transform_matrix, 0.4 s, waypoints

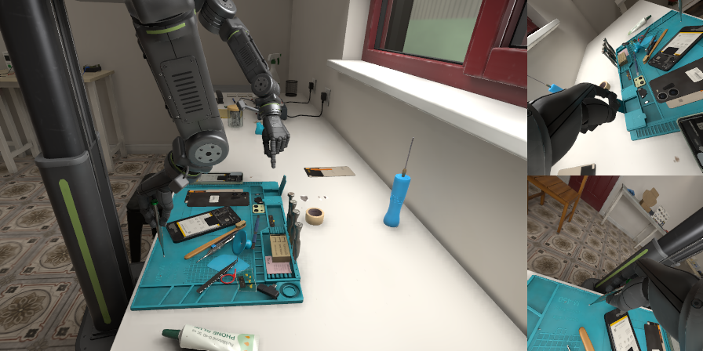R 126 -367 844, -3 1 -100, -86 51 3, 2, tips 12 32 104, 20 46 106, 5 47 106, -8 34 52, -18 34 47. L 421 -120 842, -6 0 -100, -13 99 1, 0, tips 28 -65 79, 24 -89 104, 5 -33 54, -8 -32 49, -18 -31 46. Base. Camera 189 -866 1180, 25 86 -45, 96 -26 2
right matrix: -0.513 -0.858 -0.033 0.126 -0.858 0.513 0.008 -0.367 0.010 0.032 -0.999 0.844; gripper: 0.002; thumb: 0.012 0.032 0.104; index: 0.020 0.046 0.106; middle: 0.005 0.047 0.106; ring: -0.008 0.034 0.052; little: -0.018 0.034 0.047
left matrix: -0.990 -0.126 -0.057 0.421 -0.126 0.992 0.003 -0.120 0.056 0.010 -0.998 0.842; gripper: 0.000; thumb: 0.028 -0.065 0.079; index: 0.024 -0.089 0.104; middle: 0.005 -0.033 0.054; ring: -0.008 -0.032 0.049; little: -0.018 -0.031 0.046
base: 0.000 0.000 0.000

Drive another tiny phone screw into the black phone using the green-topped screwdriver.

right matrix: -0.513 -0.858 -0.033 0.126 -0.858 0.513 0.008 -0.368 0.010 0.032 -0.999 0.850; gripper: 0.000; thumb: 0.012 0.037 0.103; index: 0.020 0.044 0.105; middle: 0.005 0.044 0.105
left matrix: -0.991 -0.125 -0.057 0.421 -0.125 0.992 0.004 -0.120 0.056 0.011 -0.998 0.842; index: 0.024 -0.092 0.102
base: 0.000 0.000 0.001
